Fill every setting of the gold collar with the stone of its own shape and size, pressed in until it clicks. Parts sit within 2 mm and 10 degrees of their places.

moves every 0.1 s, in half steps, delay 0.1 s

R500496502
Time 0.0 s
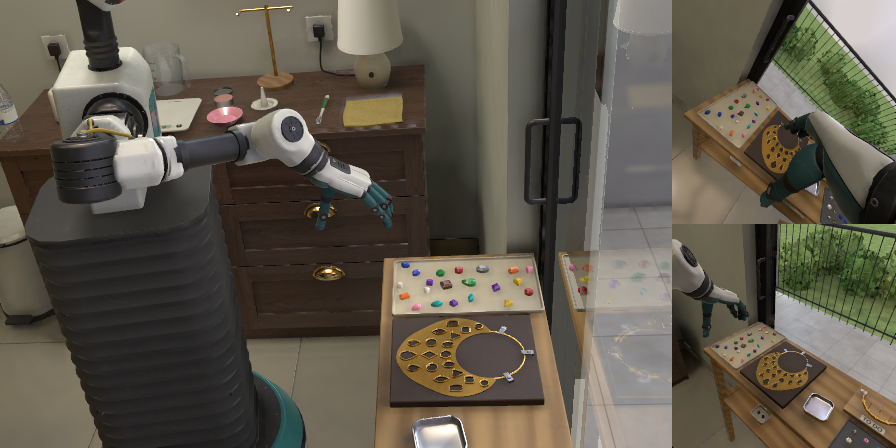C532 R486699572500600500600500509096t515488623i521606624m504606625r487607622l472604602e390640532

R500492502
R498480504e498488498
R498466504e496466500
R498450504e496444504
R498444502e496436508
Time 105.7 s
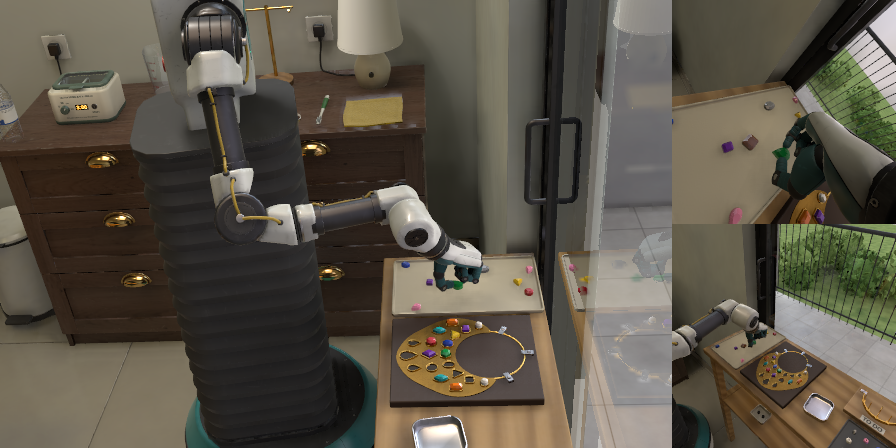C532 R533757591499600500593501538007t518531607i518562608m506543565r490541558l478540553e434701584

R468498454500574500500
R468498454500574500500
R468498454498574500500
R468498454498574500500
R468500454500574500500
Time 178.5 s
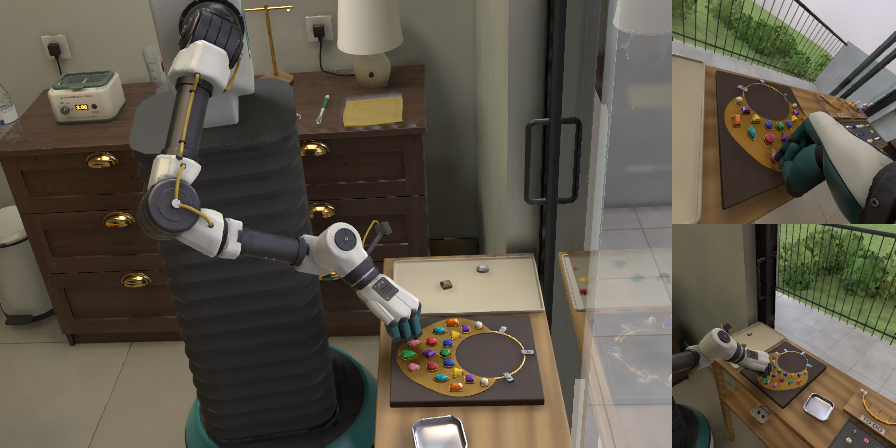C532 R508756556518598499573486433000t521544580i518543623m506543574r490540567l478539560e407683568

R516478502498502500500i498509503
R548482504i499505502
R556498504i500499500
R538512502500498502500i501496499
R512520500
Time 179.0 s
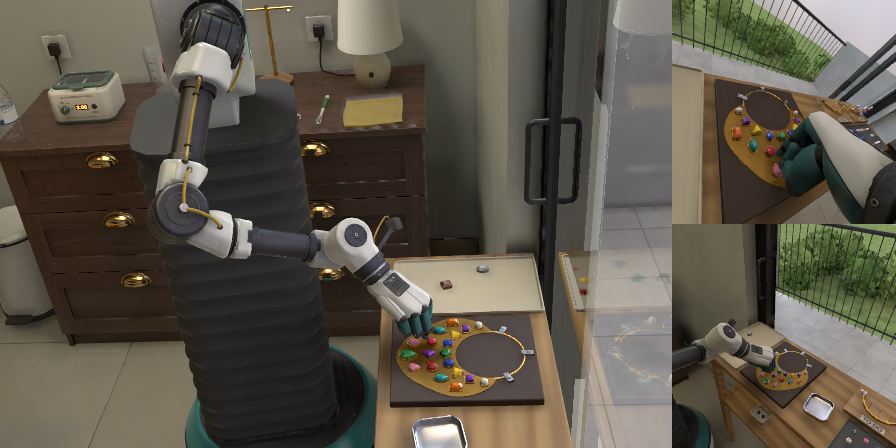C532 R514754556518598499572486432000t521544580i517551626m506543574r490540567l478539560e411686570

R500524496500500502500
R494524496502502502500
R494524498
R494524498502502504500
hold
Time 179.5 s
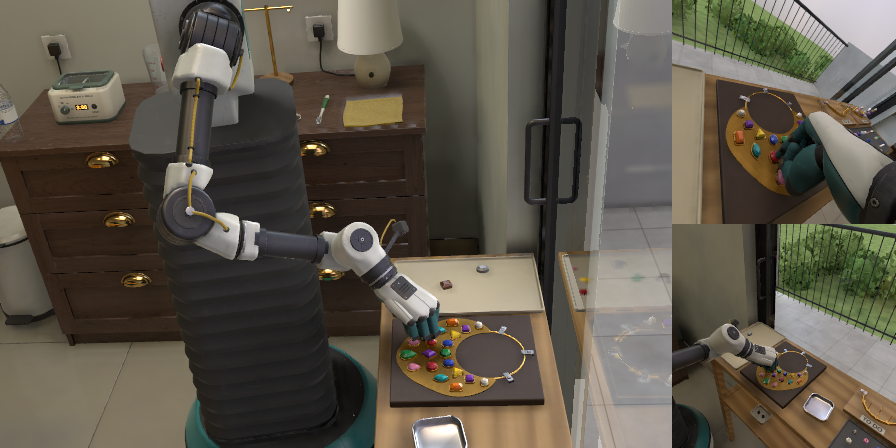C532 R516756556518598499573486433000t521544580i518547624m506543574r490540567l478539560e413690572

hold
R496500500500502502500i499501500
R502482506i499502501
R516480532
R528486558500498498500
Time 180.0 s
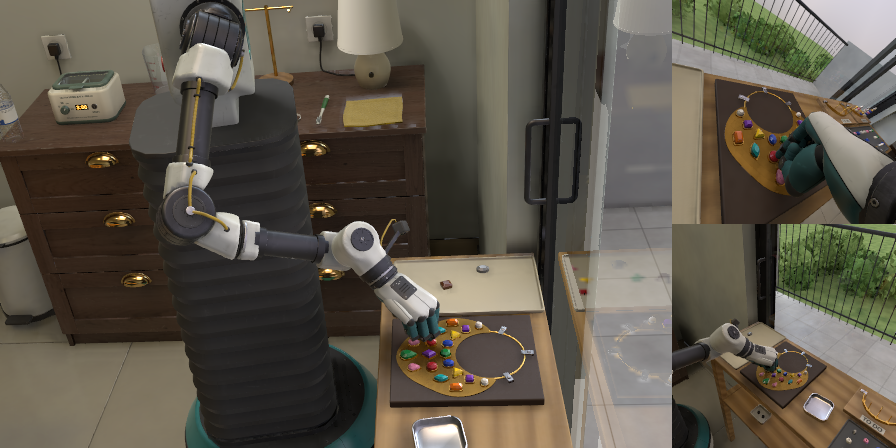C532 R516755556517599499572487432000t521544580i517548624m506543574r490540567l478539560e412689571

R522504554
R512516528500500500500i500501500
R502524504500502504500i500501500
R498526494
R494524494i500502501
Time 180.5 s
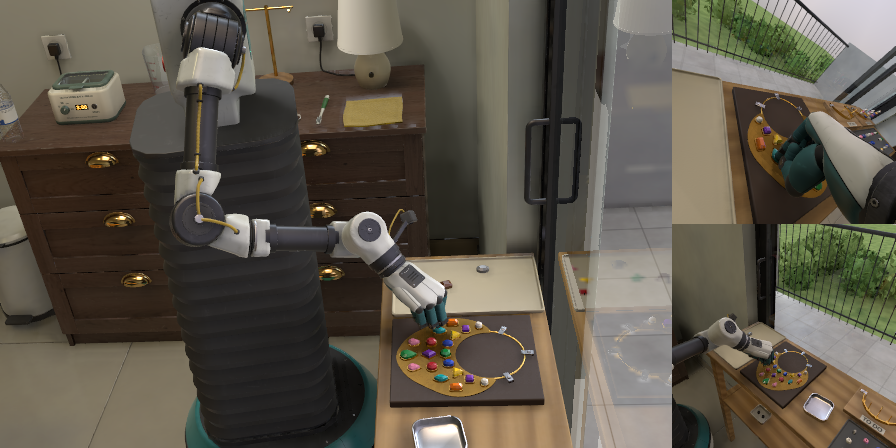C532 R521756564518598499572486432000t521544580i518545624m506543574r490540567l478539560e415697580

R494522496502502504500i500501500
Ri499503501
R494524498i499505502
Ri499503501
R494512500i499505502
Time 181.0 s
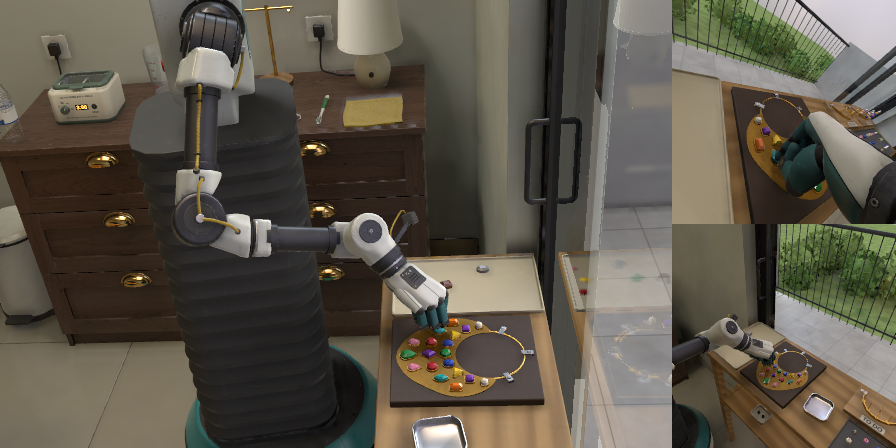C532 R521756563517598499572487432000t521544580i518544623m506543574r490540567l478539560e415697580

R498488500500502500500
R514478512498500500500i499505502
R538480532i499506502
R544496542i500501500
R530512532i500499500
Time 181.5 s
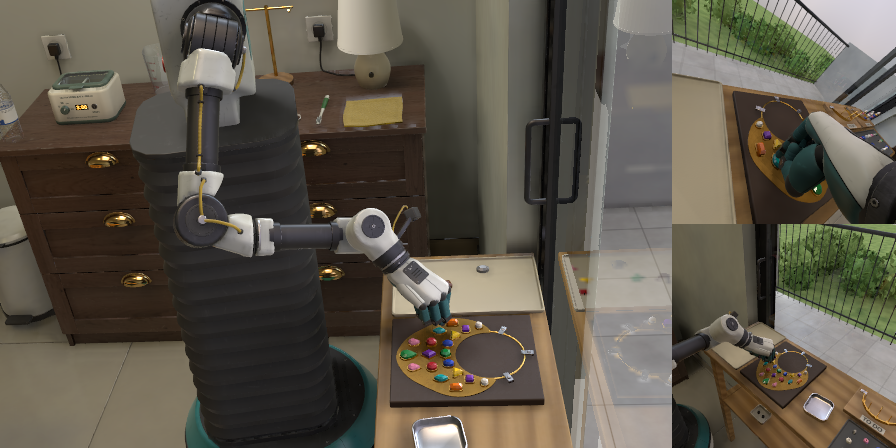C532 R523754565517598499572487432000t521544580i517549625m506543574r490540567l478539560e417698581

R510522512500500502500
R498528498
R494528494502500504500i500499500
hold
hold
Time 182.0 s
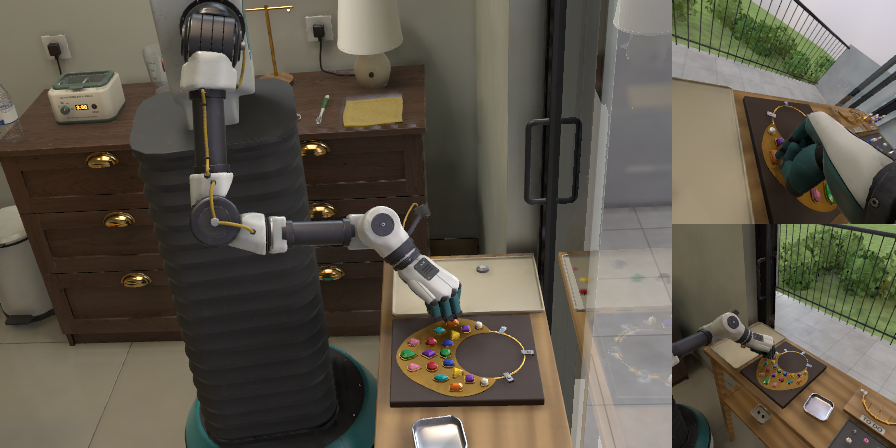C532 R528756568518598499573486433000t521544580i517546624m506543574r490540567l478539560e421703588

Ri500502501
R492526500502502504500
R492526500
R492522500i499504501
R496502502500502502500i499505502
R504482500i499504501
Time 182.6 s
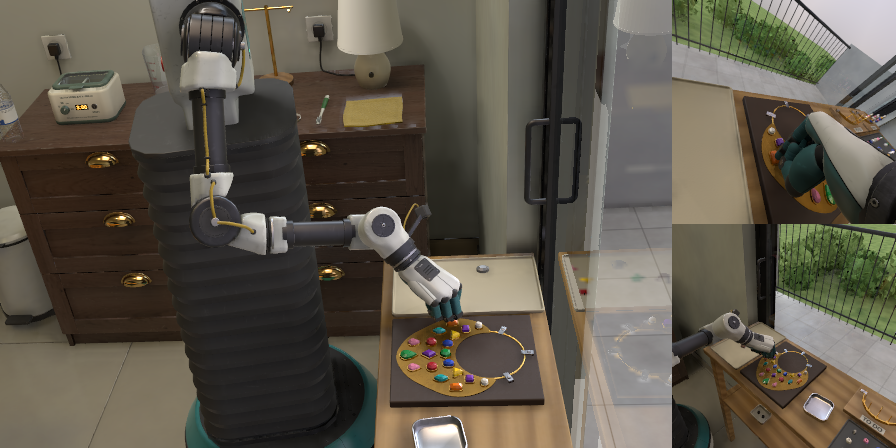C532 R528756568518598499573486433000t521544580i518545624m506543574r490540567l478539560e421703587

R524478496500500500500i499504502
R548482492i500501501
R558494490i500499500
R556500490i500498499
R536508494
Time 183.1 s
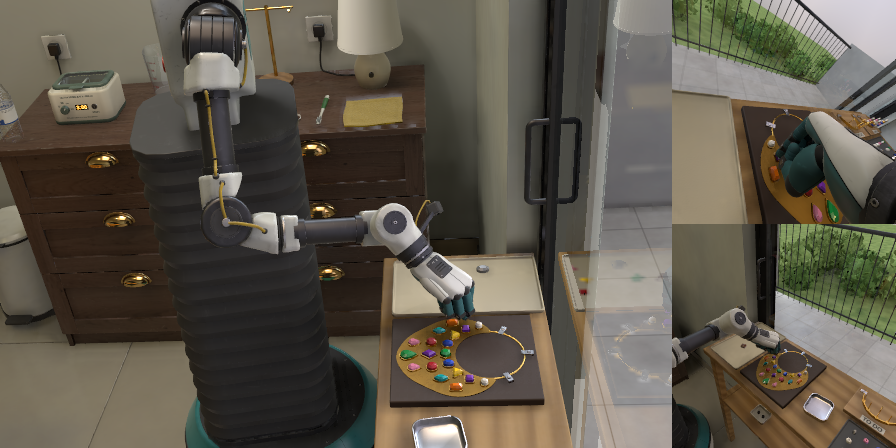C532 R535754566517598499572487432000t521544580i517549625m506543574r490540567l478539560e428704588

R516518496
R500526496500500502500i500499500
R496528496500502504500
R492530498i500500501
Ri499503501
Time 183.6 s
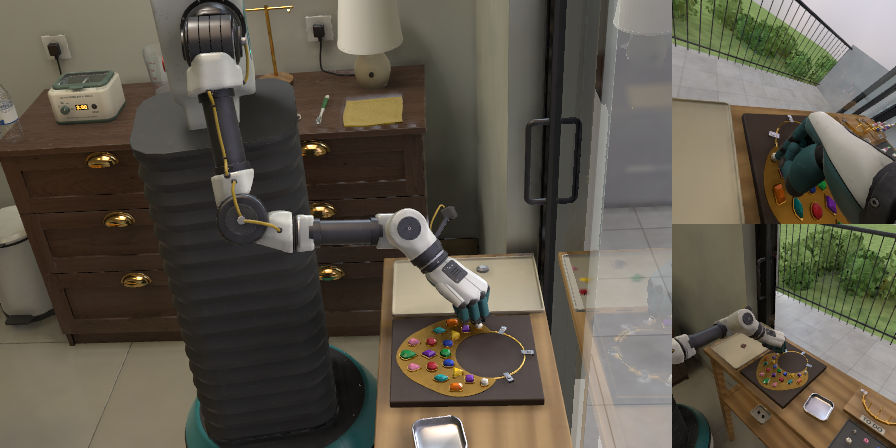C532 R540756565518598499573486433000t521544580i518545624m506543574r490540567l478539560e434705591

hold
Ri499505502
hold
R492514502502500504500i499506502
R498490502500500502500i499507502
R488478498i499507502
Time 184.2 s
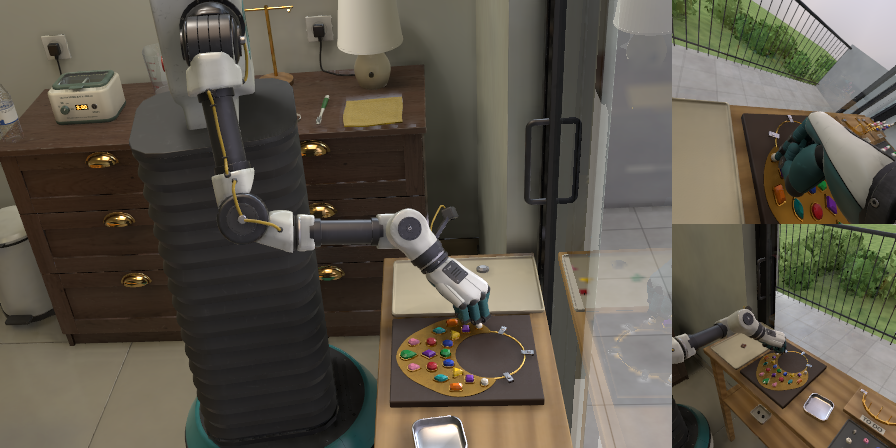C532 R540756565517598499572487432000t521544580i518545624m506543574r490540567l478539560e434705591

R466480492498500498500i499506502
R452496494i499503501
R462512498500500500500i500499500
R484520500500500502500i500498499
R494526498502500504500
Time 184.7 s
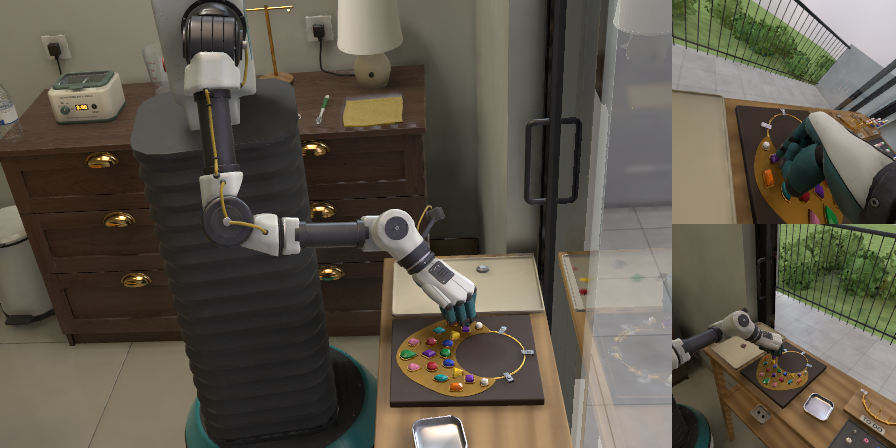C532 R533755563518598499572486432000t521544580i517550625m506543574r490540567l478539560e426702586

R496530498i500499500
R494528498
R494528500502502506500i500499500
hold
Ri500501500
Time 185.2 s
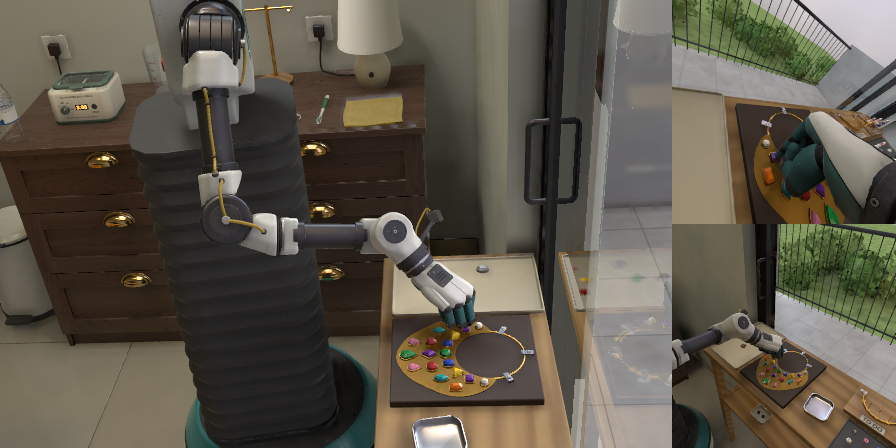C532 R533756563518598499573486433000t521544580i517546624m506543574r490540567l478539560e427702586

R492522500502502504500i500503501
R496502502500502502500i500502501
R496480500500502500500
R480478490498500500500i499503501
R462486482i499502500
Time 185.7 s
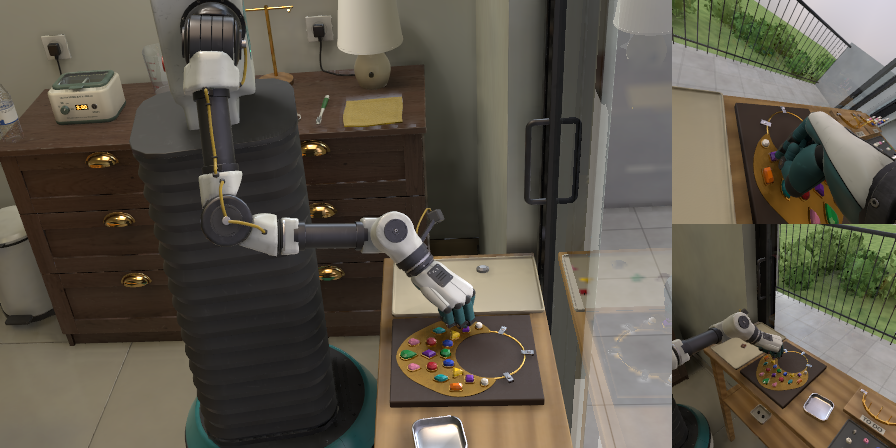C532 R533755563517599499572487432000t521544580i518547624m506543574r490540567l478539560e427702585

R462506486i500501500
R480516494
R494524496502500502500
R496528496502502504500i500499500
R496528496i499503501
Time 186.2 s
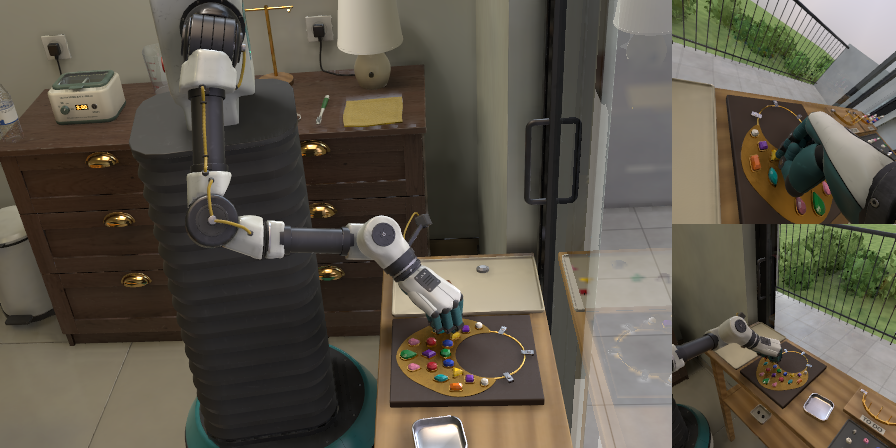C532 R527756559518598499572486433000t521544580i518548624m506543574r490540567l478539560e421698581

R494526498i499502501
Ri499502501
hold
hold
R496502500500502504500i499504501
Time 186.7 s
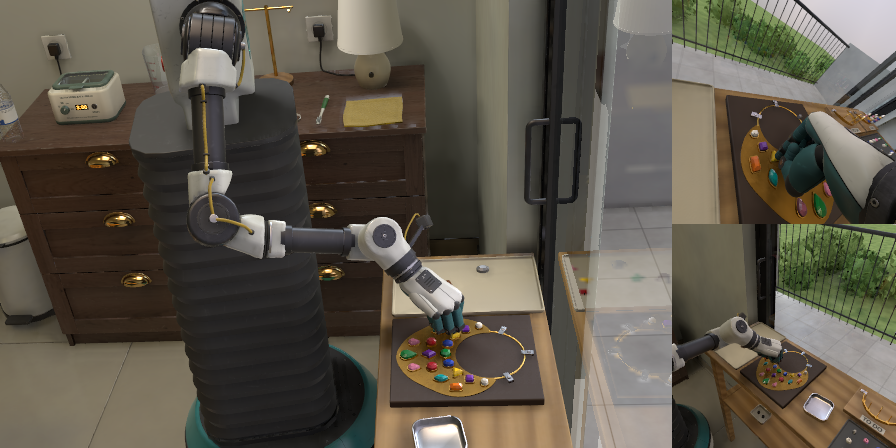C532 R528756559518598499572486432000t521544580i518545624m506543574r490540567l478539560e422698581

R496480498500502502500
R486480482498500500500
R476486470i500500501
R474506474500498500500i500498499
R484514486i500499500
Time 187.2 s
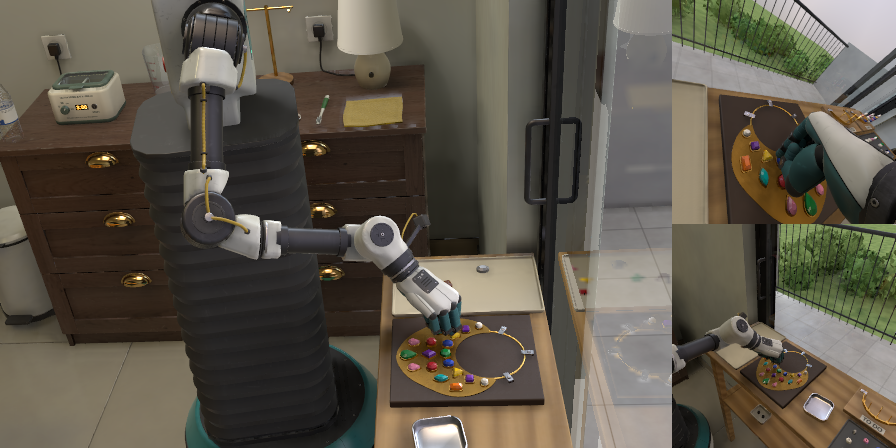C532 R525754556517598499572486432000t521544580i517549625m506543574r490540567l478539560e419694576

R494522494500500502500
R498526496500502504500i500502501
R498526498
R496524498502502504500i499504501
Ri499505502
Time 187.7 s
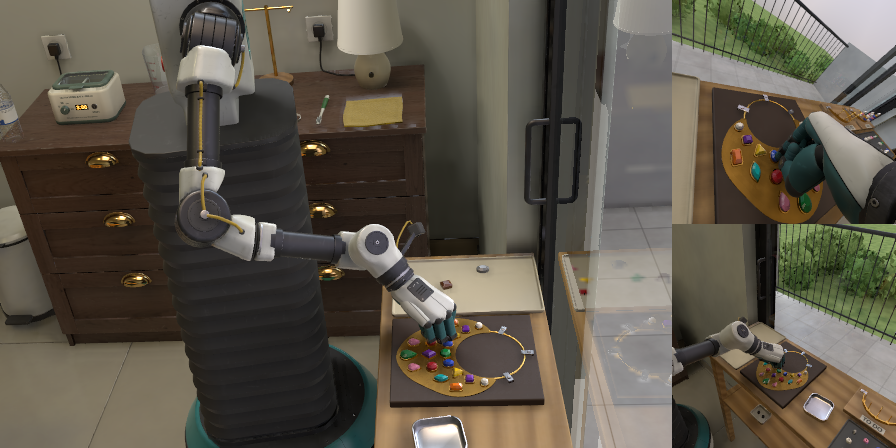C532 R523756553517598499572486432000t521544580i518544623m506543574r490540567l478539560e419693575

hold
Ri499506502
R496510500i499507503
R498488502500502502500i498508503
R498478490498500500500i498508503
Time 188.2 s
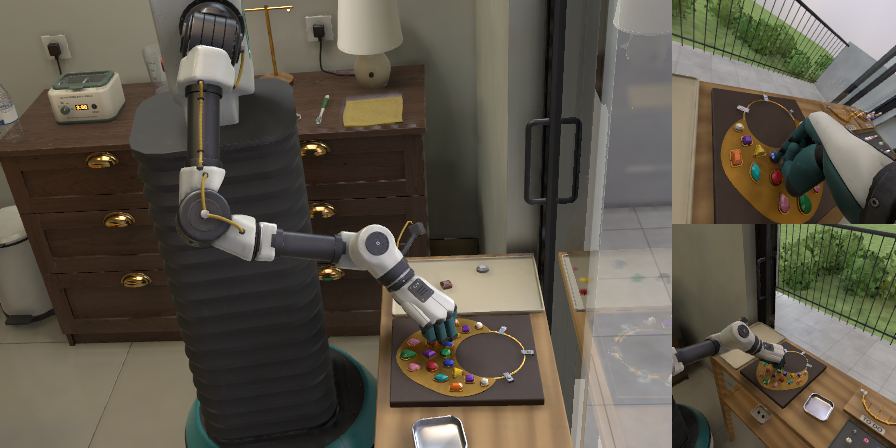C532 R524756553517598500572487432000t521544580i518544623m506543574r490540567l478539560e419693575

R494480470
R488496464i500498500
R490512476i500497499
R494520490
R498524496500500502500i500499500
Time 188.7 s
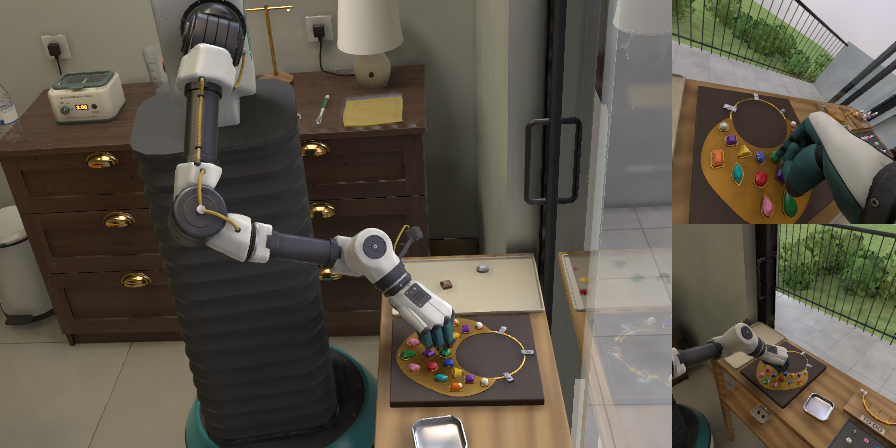C532 R522755547517598499572487432000t521544580i517549625m506543574r490540567l478539560e418688570

R496526496502502504500
hold
hold
hold
R496500500500502502500
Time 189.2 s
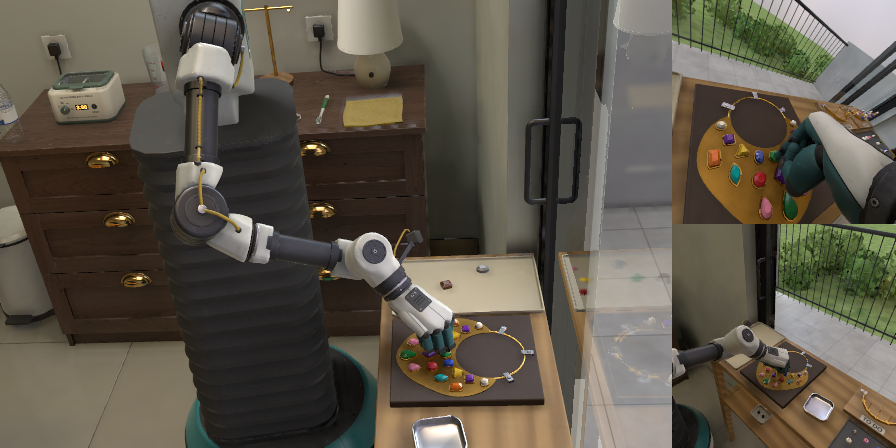C532 R522756547518598499572486432000t521544580i517546624m506543574r490540567l478539560e419689571

R494480504
R472478508498500500500i500503501
R452486514i500501500
R452506512500498500500
R474514506
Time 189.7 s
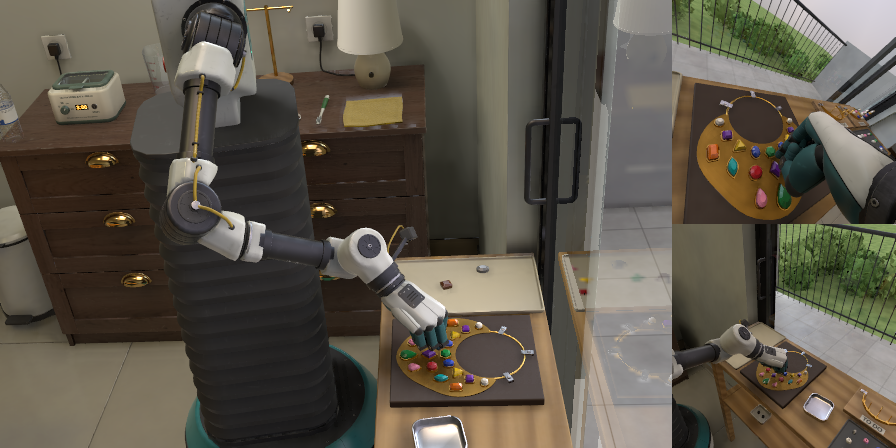C532 R516754547518598499572486432000t521544580i518547624m506543574r490540567l478539560e413682565

R494520500500500502500
R500524496500502504500i500502501
R498522496i500502501
hold
Ri499503501
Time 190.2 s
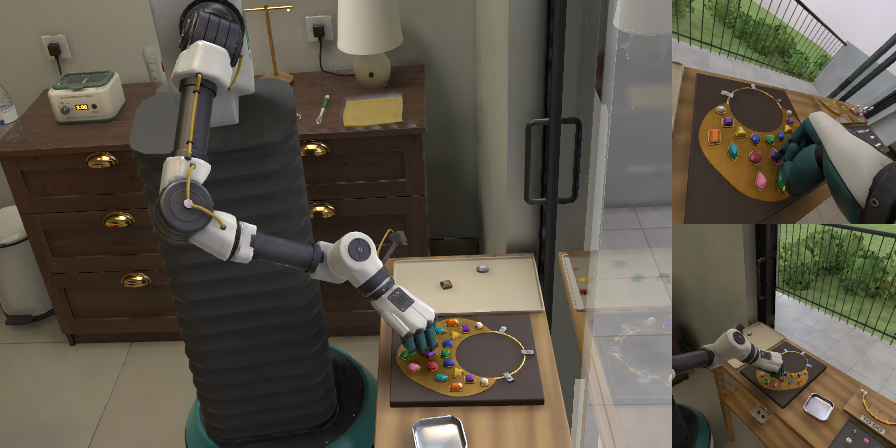C532 R514756547517598499572486432000t521544580i518544623m506543574r490540567l478539560e413684567

Ri499504501
R496520498i499505502
R496508498i499505502
R498486500500502500500
R502478486i499506502
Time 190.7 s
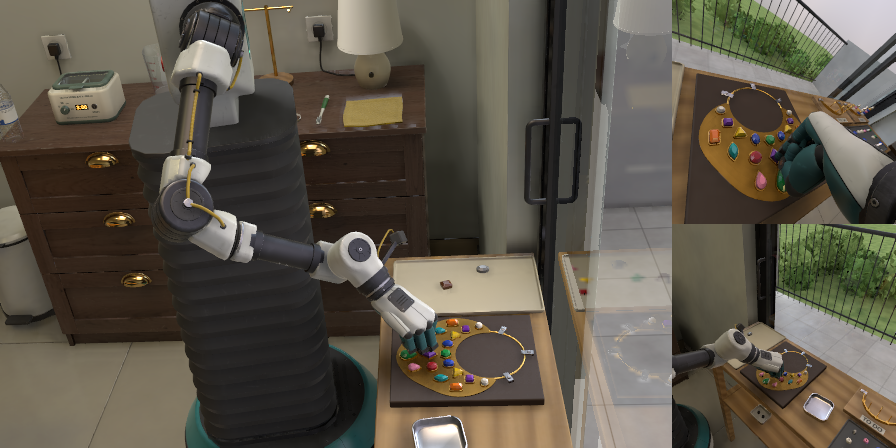C532 R514756547517599499572487432000t521544580i518544623m506543574r490540567l478539560e413683566

R506480460498498498500i499505502
R504496452i500501500
R500512466i500498500
R500518486500500502500
R498522494502502502500
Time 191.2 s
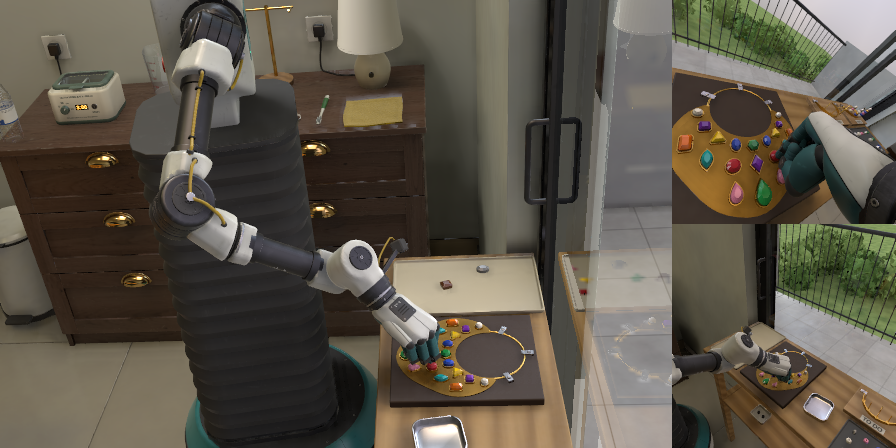C532 R515756539518598499573486433000t521544580i517547624m506543574r490540567l478539560e415678562

R496522496
R494522498
R496520500500502504500i499503501
Ri499504502
R494520500
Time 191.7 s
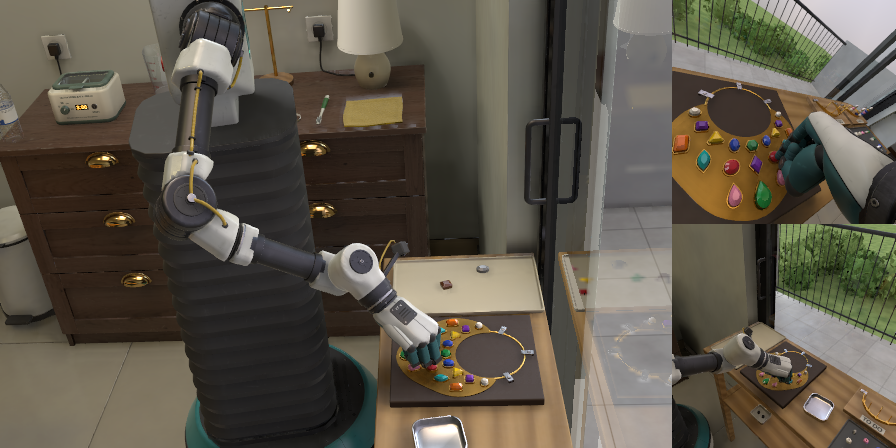C532 R515756539518598499572486432000t521544580i518545623m506543574r490540567l478539560e415680564

R494516500
R496498500500502502500
R504480502500502500500
R530478508498500500500i499505502
R550486518i500501500
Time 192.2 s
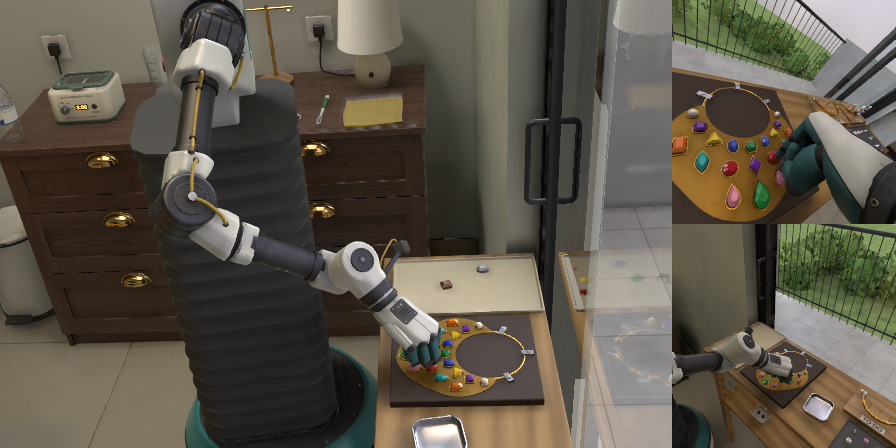C532 R517754538517598499572487432000t521544580i517549625m506543574r490540567l478539560e416678562

R544504520500498500500i500499500
R522516512
R504524500500500502500i500501500
R496526496
R494524496502502504500i500499500
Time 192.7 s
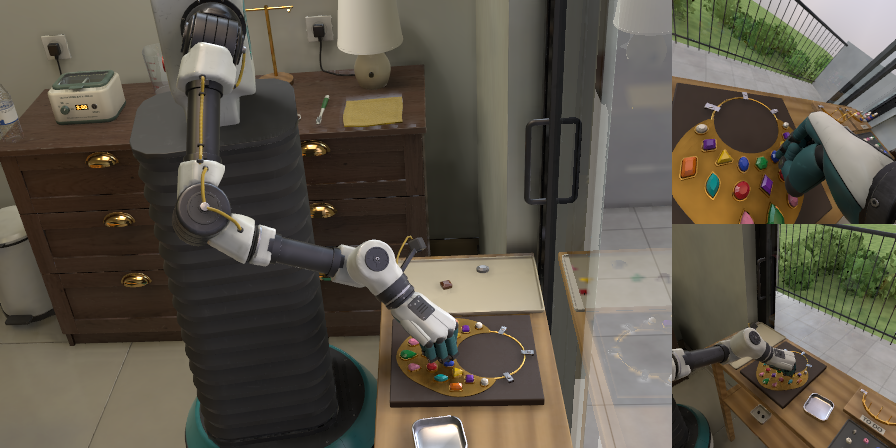C532 R523756540517598499573486433000t521544580i517547624m506543574r490540567l478539560e420687568

R492524498i499503501
Ri499503501
Ri500502501
hold
R494510500500502502500i499503501
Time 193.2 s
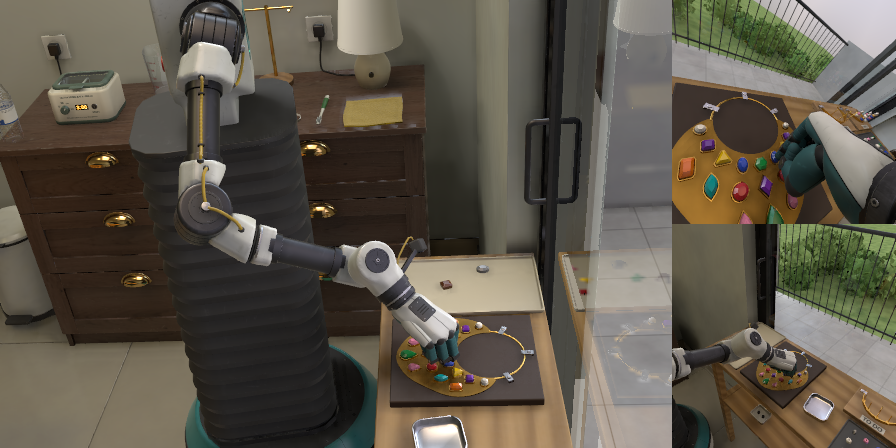C532 R523756540517599499573487433000t521544580i518545624m506543574r490540567l478539560e421687569

R498488500500502500500i499504501
R506478490i499504501
R518480472498498498500
R518496468i500502501
R510510478
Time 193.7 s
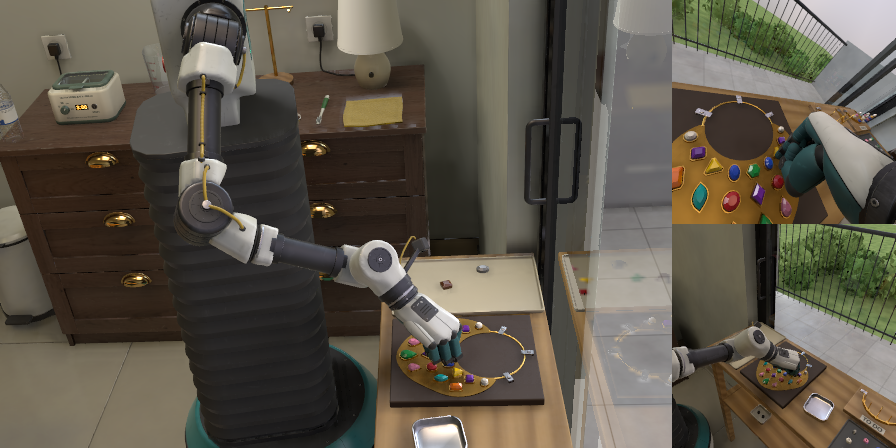C532 R525754536518598499572486432000t521544580i517546624m506543574r490540567l478539560e421685566

R502518492500500502500
R498526498502502504500
R494526498
hold
R494524500
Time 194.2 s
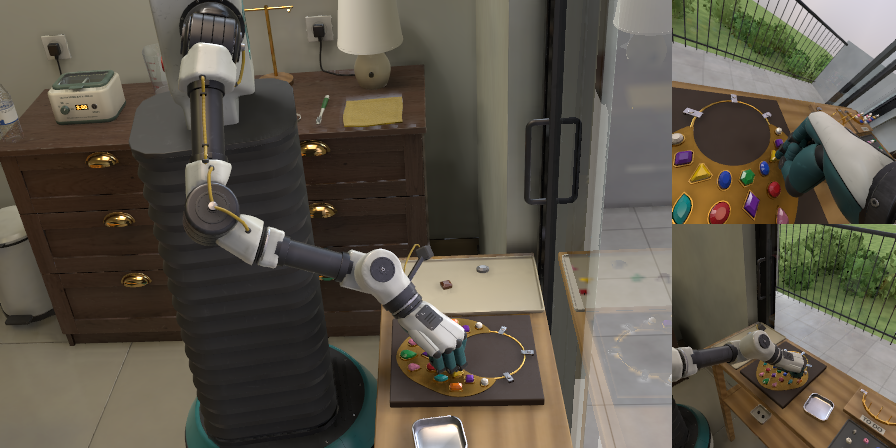C532 R526756534518598499573486433000t521544580i518547624m506543574r490540567l478539560e425687568

Ri499502500
Ri499502501
R492520502
R496500502500502502500i499502501
R502480500500504500500i499501501
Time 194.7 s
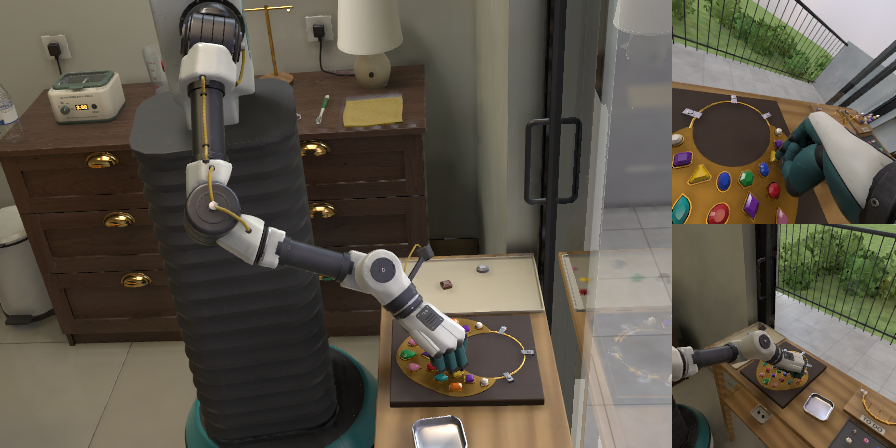C532 R526756534517598499572487432000t521544580i517546624m506543574r490540567l478539560e425687568

R518478488498514500500i499502501
R534486480498522500500
R528506484500520500500i500501500
R514516494500510502500
R498524498500504502500
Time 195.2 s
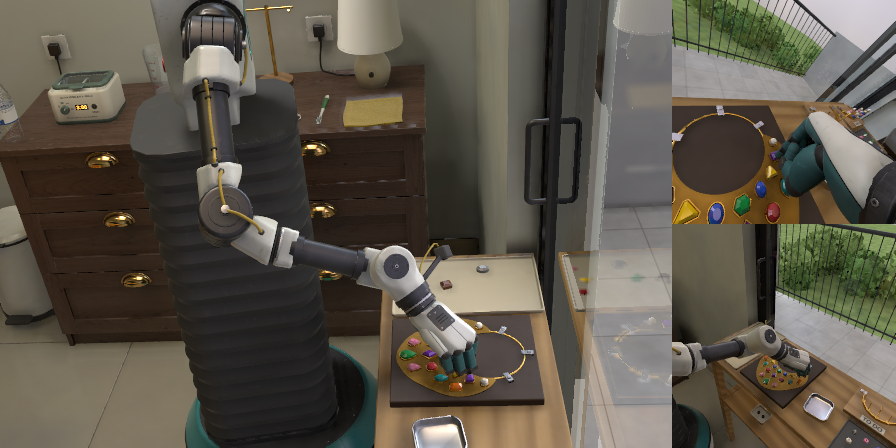C532 R531756530517598497564487424000t521544580i518546624m506543574r490540567l478539560e431691572

R494526498502502502500i500502501
R492528498i500502501
R492526498502502504500
Ri499503501
Ri499504501
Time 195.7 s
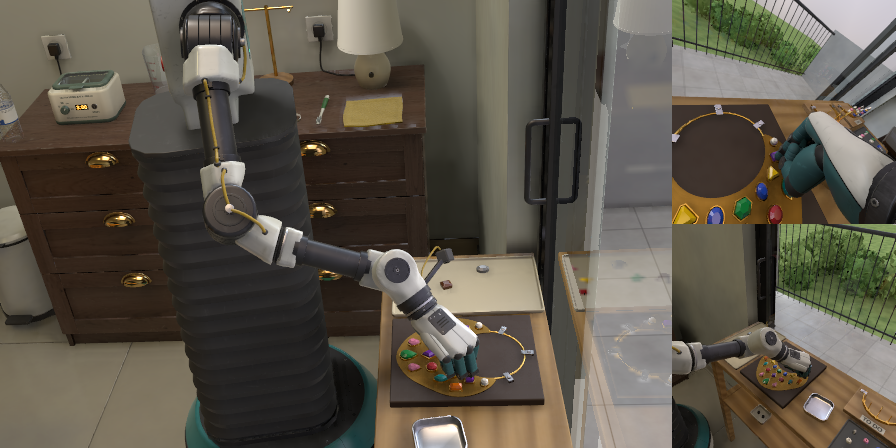C532 R531756530517598497564487424000t521544580i518544623m506543574r490540567l478539560e432692573

Ri499505502
R494512502i499505502
R498488502500502502500i498508503
R512478496498500500500i499506502
R534480488i499506502
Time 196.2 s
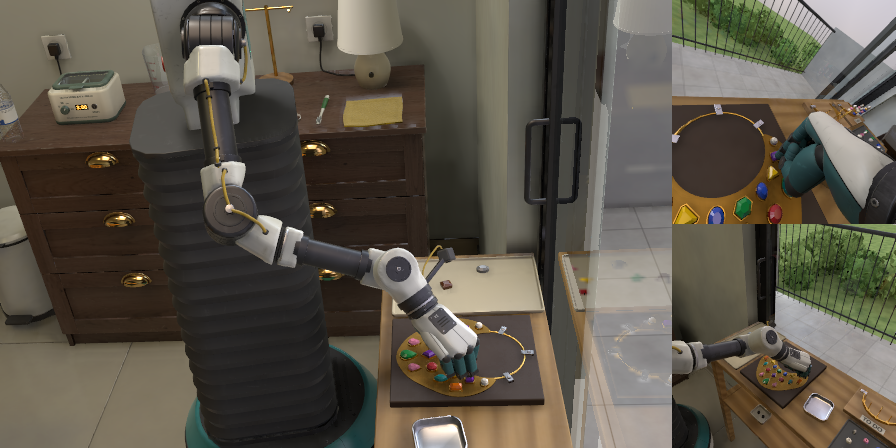C532 R531755529516599497563488423000t521544580i517548625m506543574r490540567l478539560e432691572

R540494490i499500500
R526510496i500498499
R506520500500500502500
R496528498502500502500
R492530498i500499500
